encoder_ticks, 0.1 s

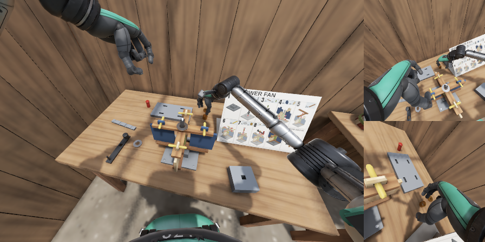R joints 52 33 -43 86 43 -68 15, 612 -155 159, -1 0 -100, 94 33 -1, 50, tips 15 15 124, 24 80 125, 7 80 125, -10 40 66, -21 39 60. L joints 80 44 -41 115 79 -89 55, 455 69 451, -10 -37 -92, -96 27 -1, 35, tips 15 -13 111, 15 -81 112, 6 -44 74, -10 -40 66, -21 -39 59. Torso joints 277. Base. Head -3 41. Camera 123 -5 591, 68 -4 -73, -6 -100 1
2635,2421,1559,3028,2540,1273,2217,50,15,15,124,24,80,125,7,80,125,-10,40,66,-21,39,60,2953,2546,1578,3362,2942,1035,2668,35,15,-13,111,15,-81,112,6,-44,74,-10,-40,66,-21,-39,59,277,0,0,2048,2009,2520

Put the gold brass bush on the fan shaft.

2650,2362,1546,2944,2441,1289,2321,50,15,14,124,24,80,125,7,80,125,-10,40,66,-21,38,60,2953,2545,1577,3362,2941,1035,2668,35,15,-12,111,16,-81,111,6,-43,74,-10,-40,65,-21,-39,59,277,0,0,2048,2010,2520
